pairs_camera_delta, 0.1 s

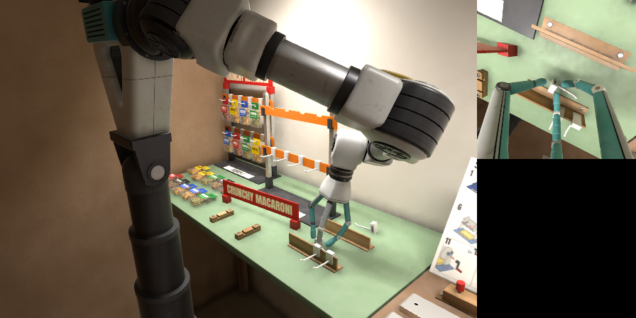R 233 232 974, -14 92 38, 48 40 -78, 30, tips 0 -31 199, 16 9 200, -13 8 199. Base. Camera 572, -6 -95 -32

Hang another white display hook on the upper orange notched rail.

position x=-1 y=+1 z=+0 rotation rx=+0.3 ry=+0.1 rz=-0.2 grip=-3 thumb thumb_x=+0 thumb_y=+0 thumb_z=+0 index index_x=-4 index_y=-2 index_z=+0 middle middle_x=+0 middle_y=-1 middle_z=+1
